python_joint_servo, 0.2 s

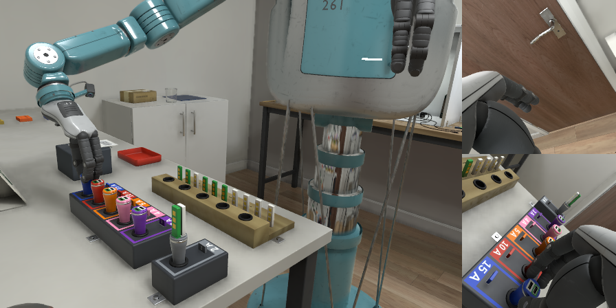R joints 41 46 -35 45 100 -71 -93, 477 -415 83, 0 5 -100, 39 92 5, 21, tips 15 29 124, 24 66 125, 6 65 125. L joints 72 31 -72 121 39 -98 77, 464 92 310, 0 0 -100, -100 0 0, 96, tips 15 12 123, 21 -106 124, 4 -106 125. Torso joints 360. Base. Camera 947 70 313, -89 -36 -28, -39 92 4
right.servo_j([0.709, 0.795, -0.613, 0.792, 1.744, -1.241, -1.629])
right.gripper.move(0.021)
right.move_thumb(0.015, 0.029, 0.124)
right.move_index(0.024, 0.066, 0.125)
right.move_middle(0.006, 0.065, 0.125)
left.servo_j([1.258, 0.548, -1.249, 2.108, 0.675, -1.719, 1.338])
left.gripper.move(0.096)
left.move_thumb(0.015, 0.012, 0.123)
left.move_index(0.021, -0.106, 0.124)
left.move_middle(0.004, -0.106, 0.125)
torso.move(0.360)
base.move(0.000, 0.000, 0.000)

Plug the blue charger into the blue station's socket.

right.servo_j([0.669, 0.846, -0.601, 0.910, 1.748, -1.230, -1.554])
right.gripper.move(0.037)
right.move_thumb(0.015, 0.020, 0.124)
right.move_index(0.024, 0.073, 0.125)
right.move_middle(0.006, 0.073, 0.124)
